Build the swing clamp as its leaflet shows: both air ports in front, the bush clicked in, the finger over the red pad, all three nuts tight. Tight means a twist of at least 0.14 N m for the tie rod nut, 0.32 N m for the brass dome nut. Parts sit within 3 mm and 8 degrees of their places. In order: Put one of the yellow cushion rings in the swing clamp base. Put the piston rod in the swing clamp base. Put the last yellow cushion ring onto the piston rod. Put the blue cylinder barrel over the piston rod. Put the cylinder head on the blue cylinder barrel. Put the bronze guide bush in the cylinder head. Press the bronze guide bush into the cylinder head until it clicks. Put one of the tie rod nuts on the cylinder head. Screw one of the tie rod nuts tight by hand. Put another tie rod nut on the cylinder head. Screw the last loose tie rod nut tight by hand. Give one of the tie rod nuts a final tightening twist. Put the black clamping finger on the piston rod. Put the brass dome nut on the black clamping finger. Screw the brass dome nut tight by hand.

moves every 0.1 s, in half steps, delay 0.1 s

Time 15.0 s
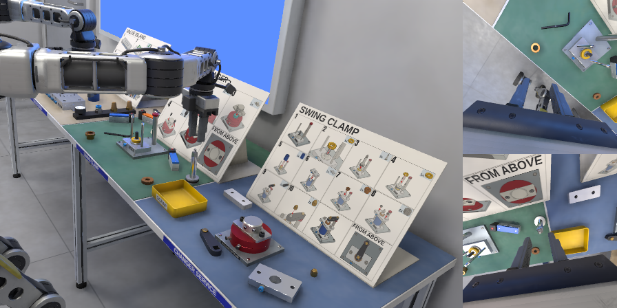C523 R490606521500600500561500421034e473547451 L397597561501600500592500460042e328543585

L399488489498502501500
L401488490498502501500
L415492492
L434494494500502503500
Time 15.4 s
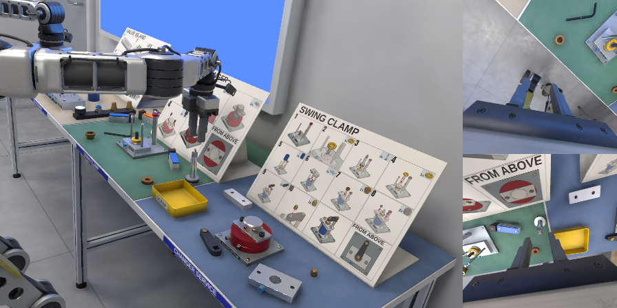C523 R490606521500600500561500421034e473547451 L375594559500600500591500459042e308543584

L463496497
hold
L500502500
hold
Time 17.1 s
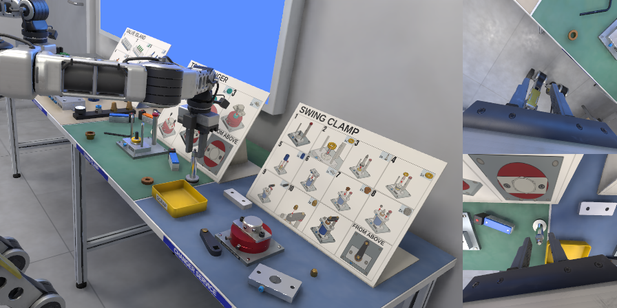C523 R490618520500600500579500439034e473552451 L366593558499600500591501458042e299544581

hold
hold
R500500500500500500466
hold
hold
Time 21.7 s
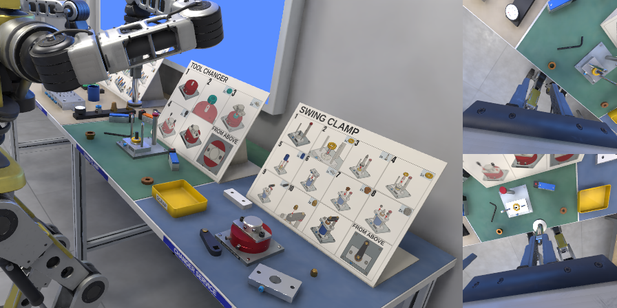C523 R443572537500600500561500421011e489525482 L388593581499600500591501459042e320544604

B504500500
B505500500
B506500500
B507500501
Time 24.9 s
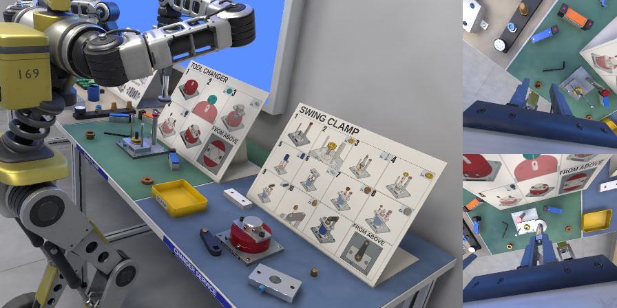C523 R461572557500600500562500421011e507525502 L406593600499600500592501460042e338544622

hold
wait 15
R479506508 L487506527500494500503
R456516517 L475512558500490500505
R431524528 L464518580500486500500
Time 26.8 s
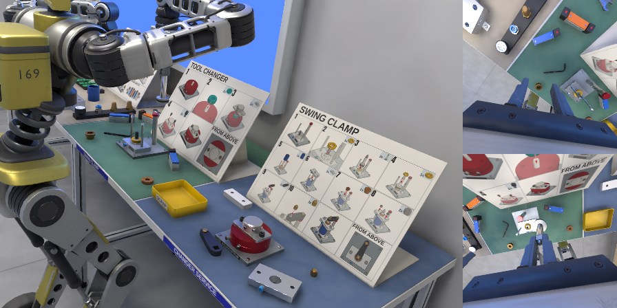C523 R459573558500600500562500421011e507525503 L404594604499600500593501462047e336544622

R421532530 L461518593500482500503
R426550527 L457520598500480500500
R439570522 L457520600502480499503
R465582513 L458520599502482499500
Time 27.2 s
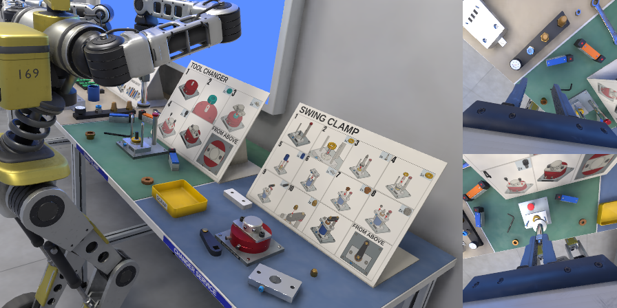C523 R443582564500600499562499421011e500526517 L395598624499600499597500475053e325547617

R489584505e497534517 L458520599500482500500
R500568500 L459520596500482500500
R500546500 L457520598503480500505
R499524498 L458520599503480500500
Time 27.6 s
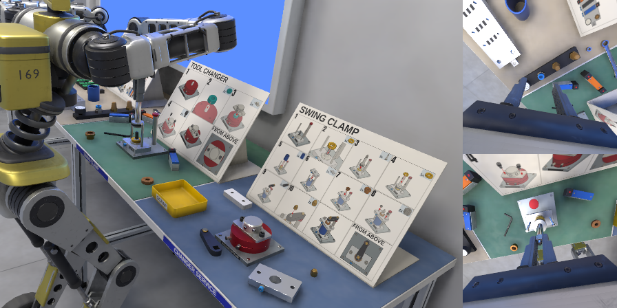C523 R440599565500600500562500421011e498533522 L386602645500600499599500488058e321549614

L458520599502480499503e513498511
L458518599502482499500e521498515
L460520598503482500503e530500521
L461524597501480502500e541504522
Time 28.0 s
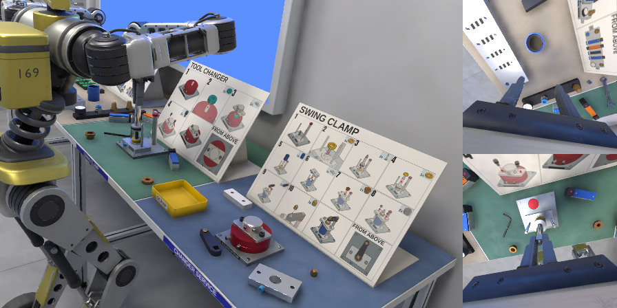C523 R440601565500600500562500421011e498535523 L377607666500600499600500502064e324549616

L466528589500482500500
L477536561502488499500
L489542530
L499530508
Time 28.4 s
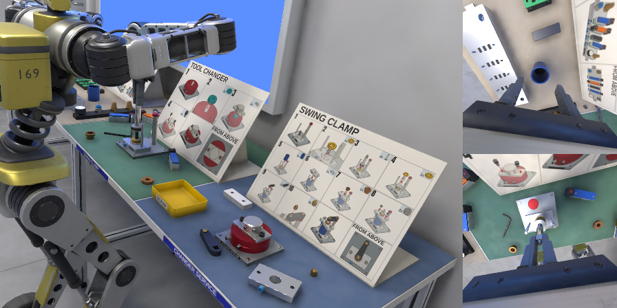C523 R440601565500600500562500421011e498535523 L370614682500600499599500514064e333550620

R500500500
L503500500
hold
hold
R500502500500502500500
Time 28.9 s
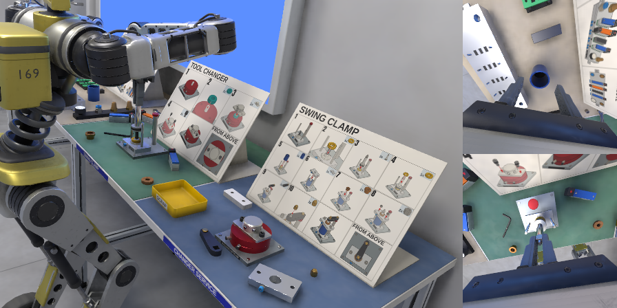C523 R440601565500600500562500421011e498535523 L370616682500600500599500513064e334551621

R499506498
R499510498500502500500 L500500500
R500514500
R500520500
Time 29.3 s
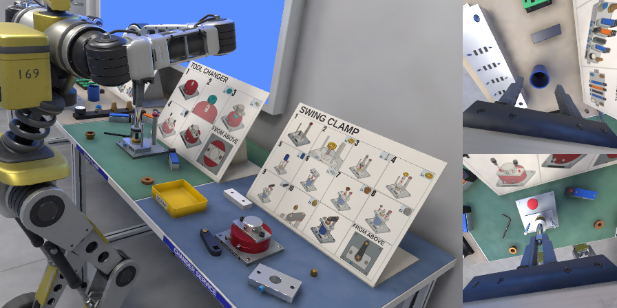C523 R440602565500600500561500421011e498536523 L370616682500600500599500513064e334551621

R500524500
R500524500
R500520500
R500510500
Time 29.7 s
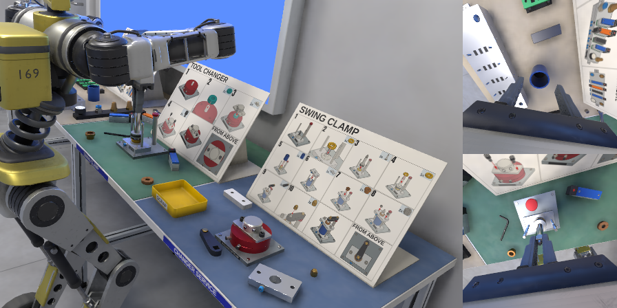C523 R440607565500600500561500421011e498539524 L370616682500600500599500513064e334551621

R500502500
hold
hold
R500502500500500500515
hold
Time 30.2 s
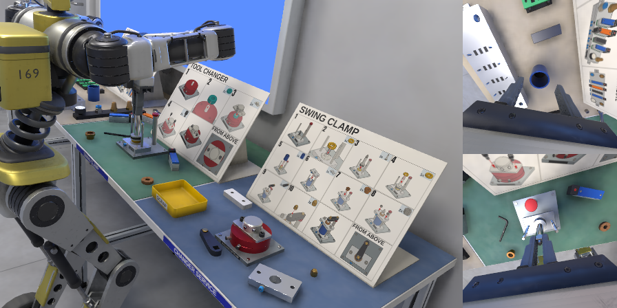C523 R440608565500600500561500421011e498539524 L370616682500600500599500513064e334551621

hold
hold
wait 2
R500474500
R505448496500502500500
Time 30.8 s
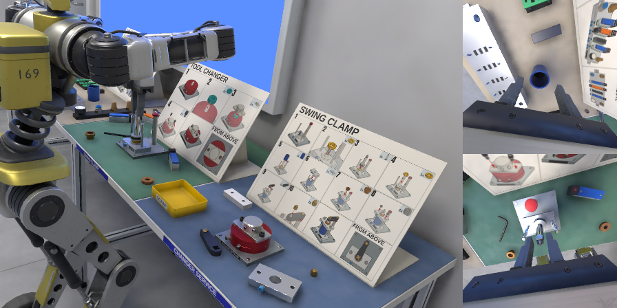C523 R440608565500600499561500421026e498539524 L370616682500600500599500513064e334551621

R528436485502510499500
R555442470500518500500
R578460458500526500500
R590478450500530500500e549488408
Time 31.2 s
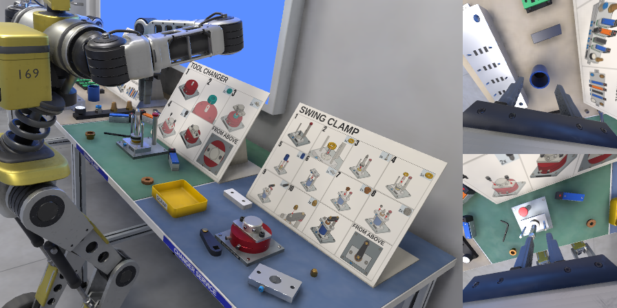C523 R448596561500600500553500415026e502534517 L370616682500600500599500513064e334551621

R595488447500532500500e547494397
R597490447500534500500e539498393
R597490447499534498500
R597490447499532498500
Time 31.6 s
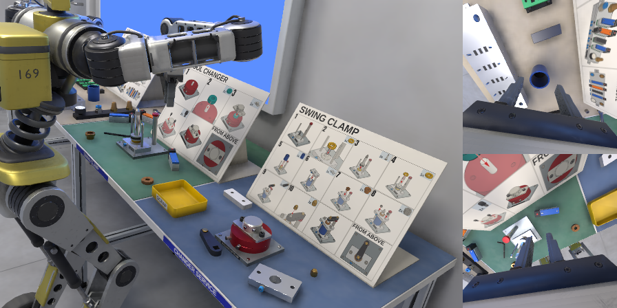C523 R468593549500600501531501405026e512532495 L370616682500600500599500513064e334551621

R597490447498532501500
R597490447498534501500
R597488447499534498500
R597488447499532498500
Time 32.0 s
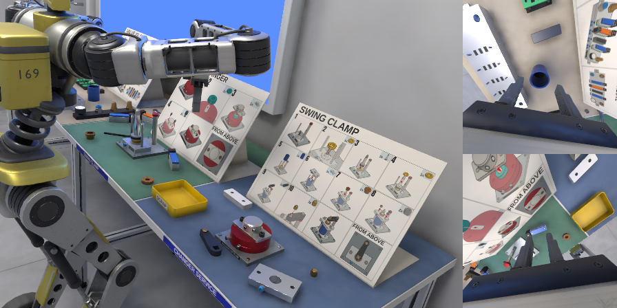C523 R489591538499600500507500400026e515535473 L370616682500600500599500513064e334551621

R599490449499532498500e489508424
R598490451499534498500e488506435
R601490462499536498500e490508455
R606492476500536500500e495506479
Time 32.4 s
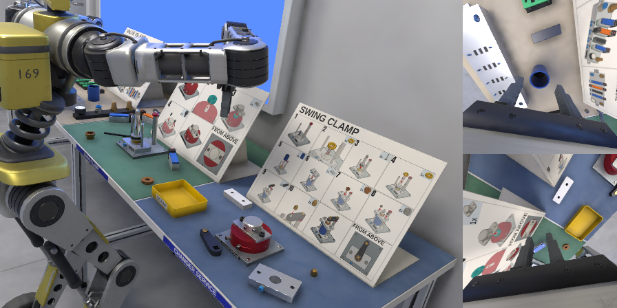C523 R510588527500600500482500402026e513537456 L370616682500600500599500513064e334551621

R606494493500528500500
R601494511500520497500
R597498531500512497500
R591500548499508498500
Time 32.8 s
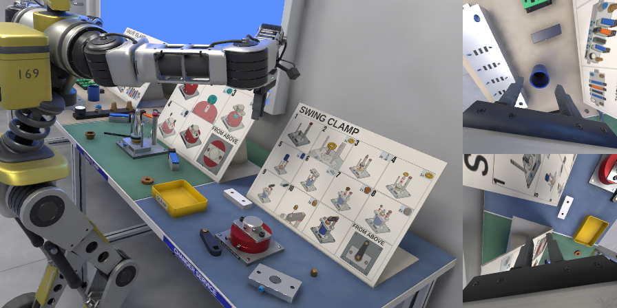C523 R533587526500600501463500407026e513538455 L370616682500600500599500513064e334551621

R585502560499506498500
R580502566502506499500e507490596
R576506564502506499500
R572510562500506497507
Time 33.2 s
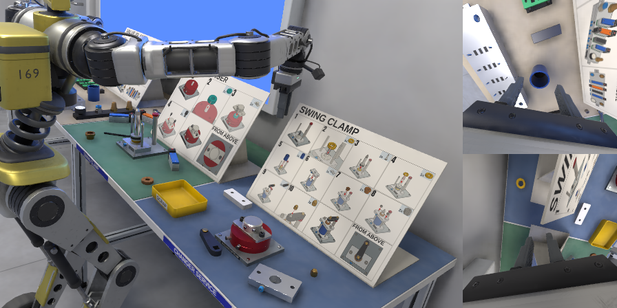C523 R551587538499600500458500409026e516537473 L370616682500600500599500513064e334551621

R560530553498502494500
R548550539497500490511
R535566521495500486500
R526574508494498485504
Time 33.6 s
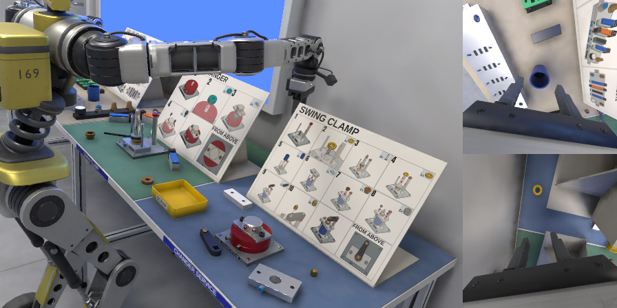C523 R563595547503600499456500410042e514540492 L370616682500600500599500513064e334551621

R524574500493496483500
R530568491492496481500
R542556482490496475500
R548546475489496471500e500512500 Le500500500
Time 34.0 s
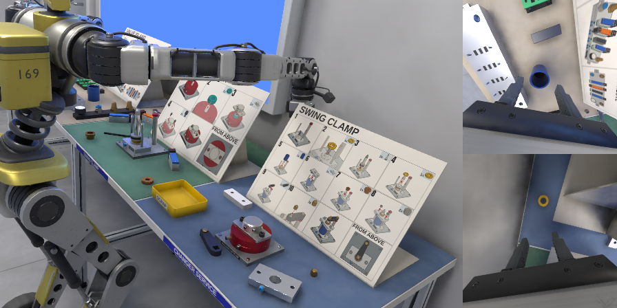C523 R569610546516598492458500409046e514547495 L370616682500600500599500513064e334551621

R546536474488496474500
R539528479492496479500
R523518488495498486500
hold
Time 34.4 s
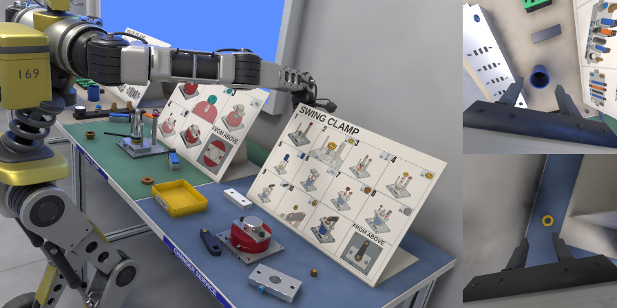C523 R578617541533593486460501408046e514550495 L370616682500600500599500513064e334551621

R502502499
hold
R500500500
hold
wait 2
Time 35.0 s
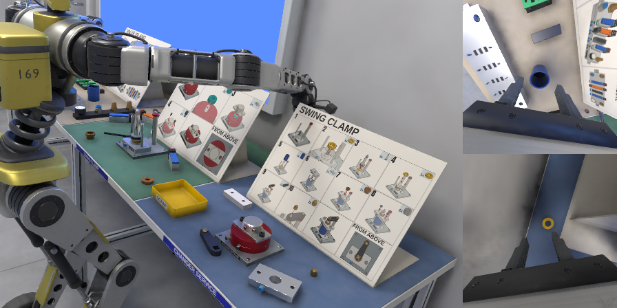C523 R579617540534593486460501408046e514550495 L370616682500600500599500513064e334551621

R506514491496500495500
R512530482493502487500
R514540475494502485500
R516538474493502483500
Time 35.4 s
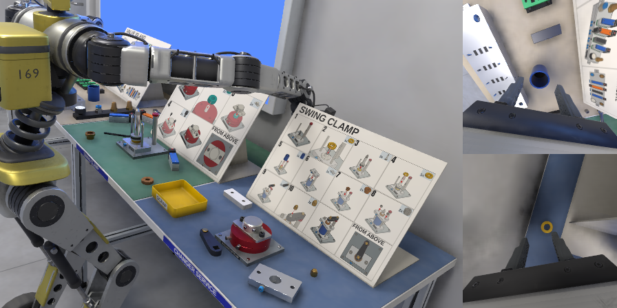C523 R580621538540590483459500409046e514552495 L370616682500600500599500513064e334551621

R517540473493502483500
R517540476493502483500
R512534479493502487500
R508528487497500492500
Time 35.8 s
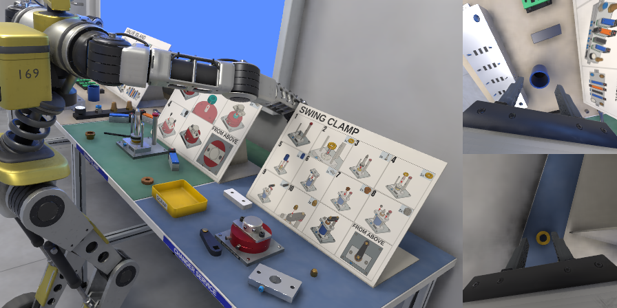C523 R584630532550584477458500409046e514556493 L370616682500600500599500513064e334551621

R504524492498500497500
R502524496499500498500
R500524500
R500522500
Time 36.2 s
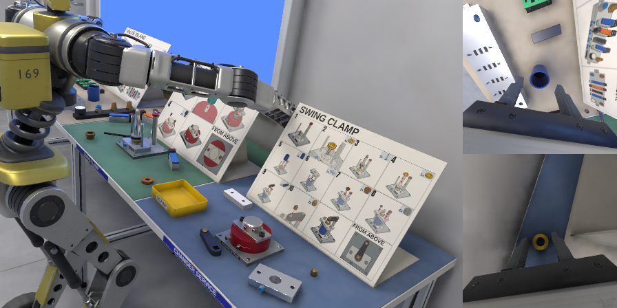C523 R585635531552582476458500409046e513560494 L370616682500600500599500513064e334551621

R500512500
R500504500499500498500
hold
R500500500
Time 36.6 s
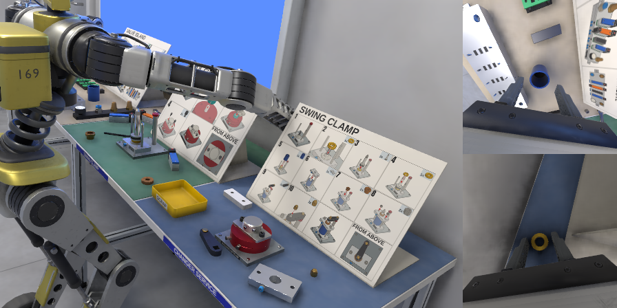C523 R585637531552582476458500409046e513562495 L370616682500600500599500513064e334551621

R500500500500500500460
R500500500500500500460
R500500500500500500462
hold
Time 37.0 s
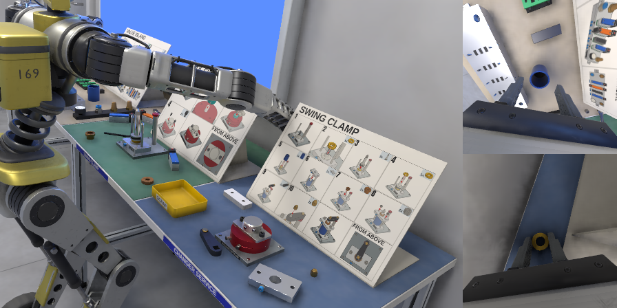C523 R585638531552582476458500409032e513562496 L370616682500600500599500513064e334551621

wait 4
R500478503501500502500e504478495
R497456507502500503500
R489444515505500511500
R483444527508498519500
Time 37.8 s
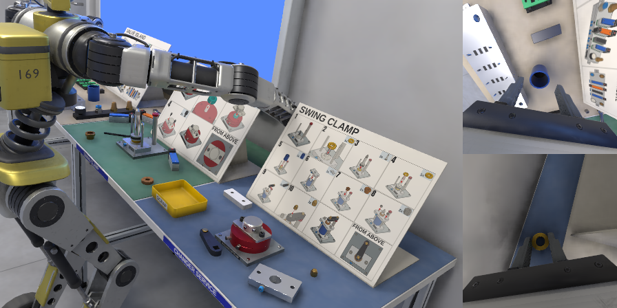C523 R584632532551583477458500409032e514558494 L370616682500600500599500513064e334552621

R477440536509496523500
R472440540510498525500
R462444540513500528500
R454448538513502532500
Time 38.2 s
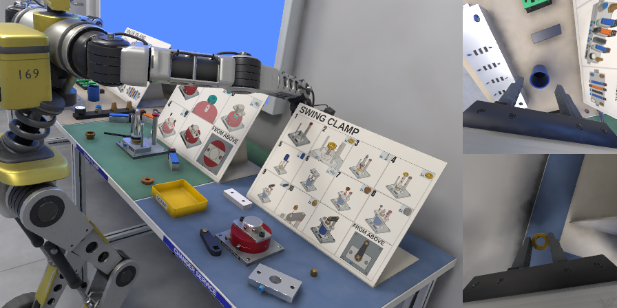C523 R579619540536592484460500408032e514552494 L370616682500600500599500513064e334552621

R447448536515504534500
R443444534515504534500
R452428525513500528500e498464497
R462412515510496520500
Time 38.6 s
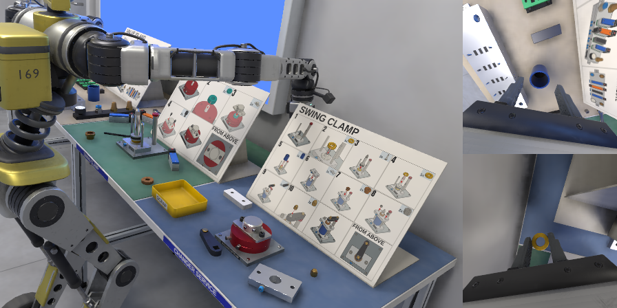C523 R568607547513599494458500409032e514547496 L370616682500600500599500513064e334552621

R466404500507494517500
R462410485506492515500
R455432466503488510500
R445458448500484503500e509474410
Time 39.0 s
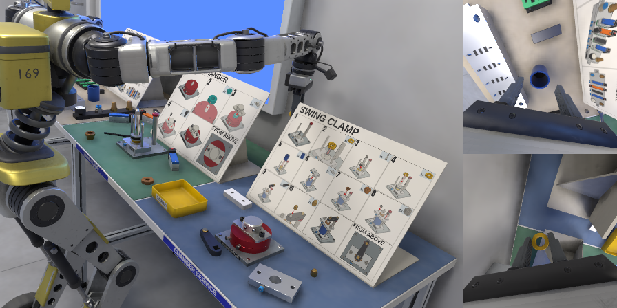C523 R560587546502600500463501407032e514538491 L370616682500600500599500513064e334551621

R438476434498482497500
R432486426499482496500
R427492427499482496500
R426496435498480497500
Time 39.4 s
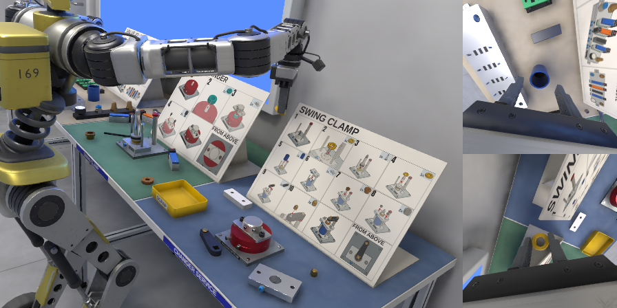C523 R546582532504600500476501403032e515535469 L370616682500600500599500513064e334551621

R438500456498474497500
R459502478500466493500
R471506491500462493500
R475506496501462494500e492500476
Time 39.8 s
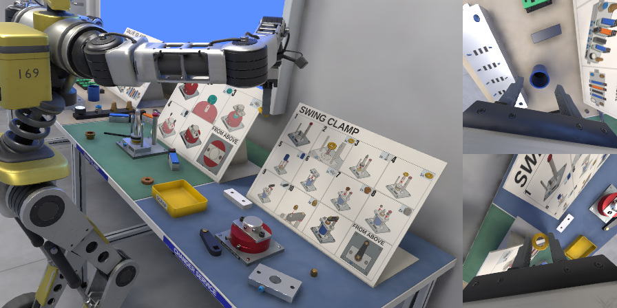C523 R534582524509600501497501400032e513537455 L370616682500600500599500513064e334551621

R474506499503462493500
R473504500501462492500
R472504503501462492500
R472506503503462493500
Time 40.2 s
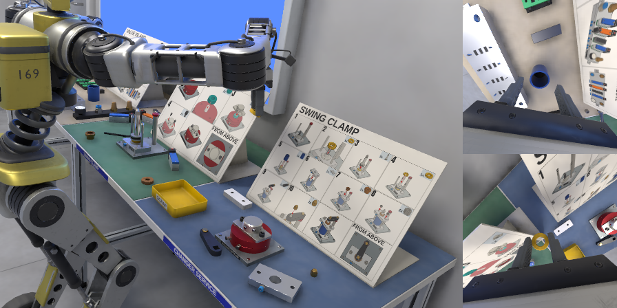C523 R529583524514599505525502403032e512538450 L370616682500600500599500513064e334552621

R474506504503464493500
R474504504503464493500
R469504508503462493500
R465504510503462493500
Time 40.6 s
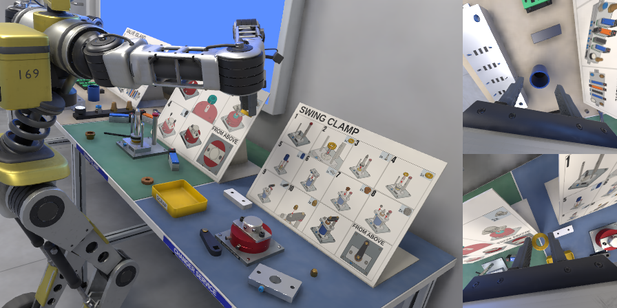C523 R523584525517598511551501414032e511539447 L370616682500600500599500513064e334552621

R456506517506462495500
R442508525509462499500
R433508531509462499500
R431508535510464497500e504494512
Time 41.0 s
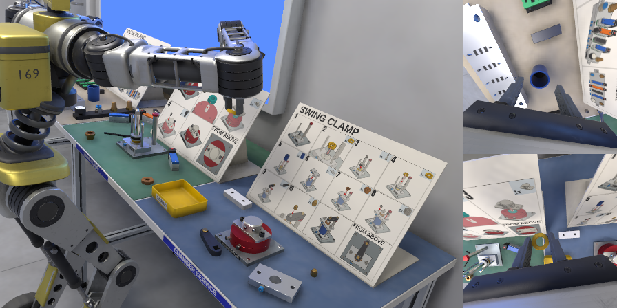C523 R512585529516597521573503432032e510540446 L370616682500600500599500513064e334552621

R433508536512464499500e504488512
R433506536510462500500e507494520
R433506536510462500500e509500526
R433508536510462500500e508496529
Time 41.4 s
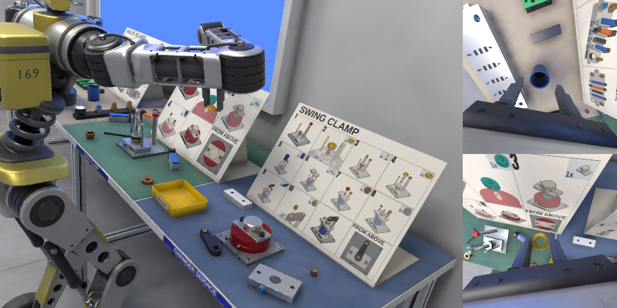C523 R498587537510595531589506455032e512539449 L370616682500600500599500513064e334551621

R433508536512462499500e508494531
R433506536512462499500e509496536
R433506536510462500500e511500539
R431508535510464500500
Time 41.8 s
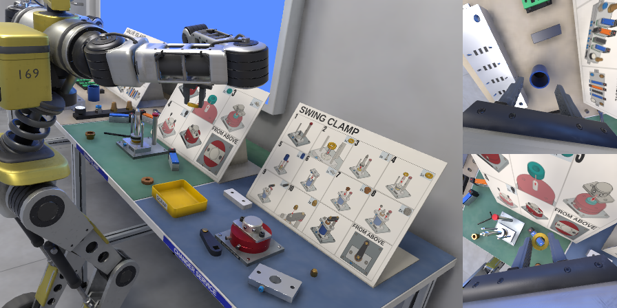C523 R483588545500592540598507482032e514538456 L370616682500600500599500513064e334551621

R431508535512464499500
R431506535512462499500
R431506535510462500500
R431506535510462500500
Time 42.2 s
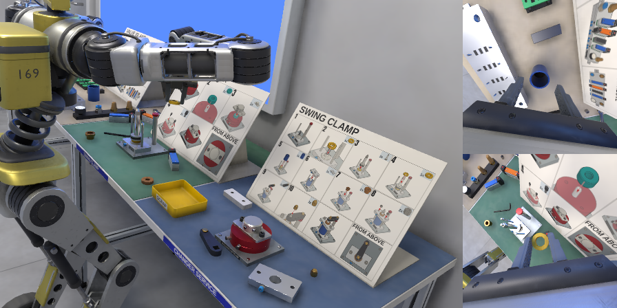C523 R468590552489588545599507510032e516538467 L370616682500600500599500513064e334551621

R430506533512462499500e499496560
R432506532512464499500e499498557
R432506532512464499500
R432508532510462500500
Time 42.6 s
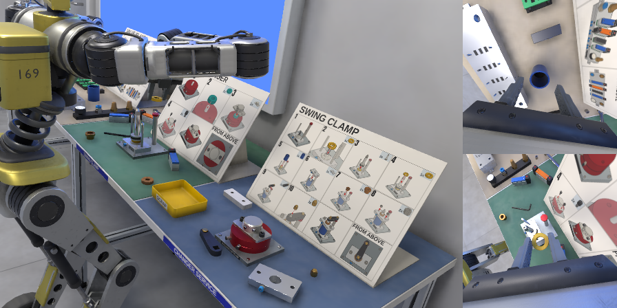C523 R453592559477585547593504538032e516538480 L370616682500600500599500513064e334551621

R438512530509464499500
R448518523509470499500
R465530516507480500500
R481542508503490500500
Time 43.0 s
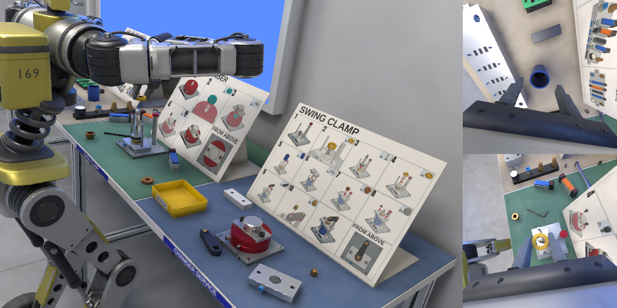C523 R441595565466582546581500559032e514541493 L370616682500600500599500513064e334551621

R492534503
R498516501
hold
hold
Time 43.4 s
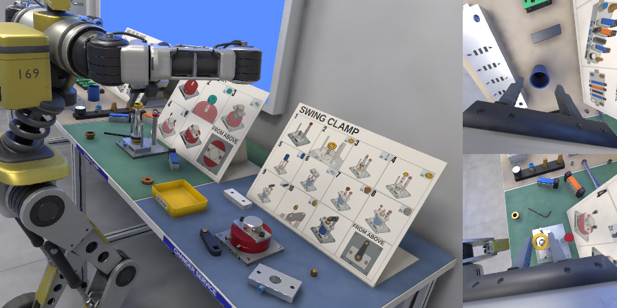C523 R439601566465582545579500561032e514546496 L370616682500600500599500513064e334551621

hold
R501512502
R501524502
R500530500
R500530500e501510504
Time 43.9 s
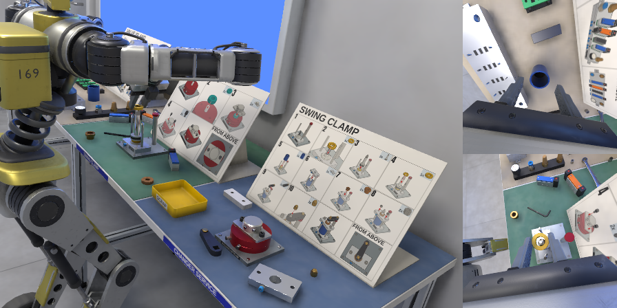C523 R439603566465582545579500561032e514547496 L370616682500600500599500513064e334551621

R502526499e500508500
R502522499
R500534500
R500548500
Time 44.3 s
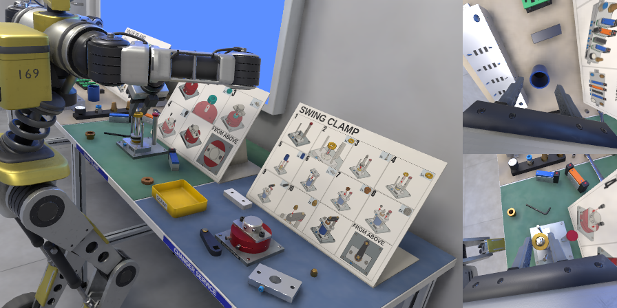C523 R439609566465582545579500561032e514550496 L370616682500600500599500513064e334551621

R501558502
R500560500
R500548500
R500532500
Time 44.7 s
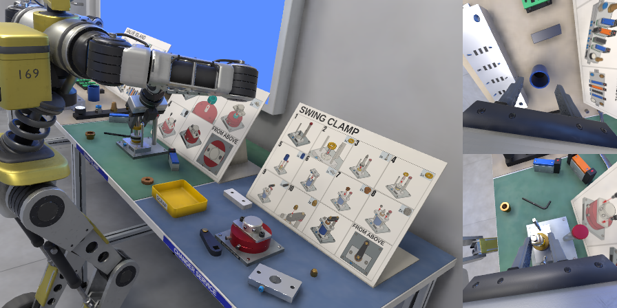C523 R439620566465582545579500561032e513558496 L370616682500600500599500513064e334551621

R500516500
hold
hold
R500504500499500498510
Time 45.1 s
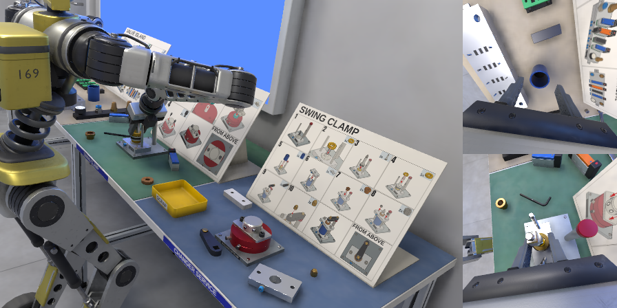C523 R439624566465582546579500561032e513561496 L370616682500600500599500513064e334551621

hold
R500500500500500500500
hold
hold
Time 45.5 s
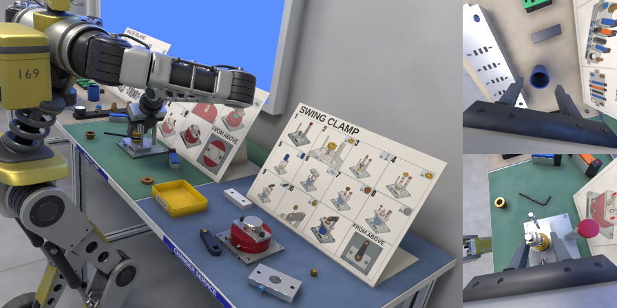C523 R439625566465582545579500561042e512561497 L370616682500600500599500513064e334551621

hold
L500520497
L503542493
L503554493
